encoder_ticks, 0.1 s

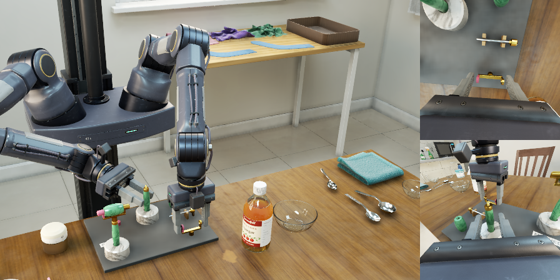R joints 40 86 37 119 -30 -51 112, 496 -6 75, 78 57 -26, 59 -81 0, 34. L joints -11 73 -3 57 -20 56 23, 616 79 42, 0 0 -100, -1 100 0, 66. Torso joints 526. Base. Camera 1553 -327 794, -81 39 -45, 43 90 2
2499,3027,2470,3401,1702,1468,3327,34,1921,2874,2010,2700,1819,2680,2307,66,526,0,0,2048

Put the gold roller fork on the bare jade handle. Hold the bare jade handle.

2491,3033,2473,3388,1706,1472,3328,34,1923,2882,2008,2700,1818,2671,2308,66,526,0,0,2048
